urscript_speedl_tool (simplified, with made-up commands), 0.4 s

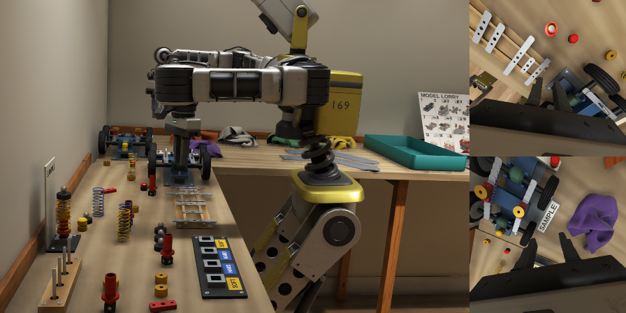R -252 234 1758, 0 100 0, 63 0 77, 44. L -130 297 1319, -1 100 0, -62 0 79, 21. Base. Camera 384, 1 21 98, 100 -7 0

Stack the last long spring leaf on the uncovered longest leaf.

right: speedl(in_tool([0.000, 0.000, 0.000, 0.00, 0.00, 0.00]), a=5)
right: rq_move(153)
left: speedl(in_tool([0.036, -0.173, 0.072, 0.00, 0.00, 1.10]), a=5)
left: rq_move(207)
set_base([0.000, 0.000, 0.000])
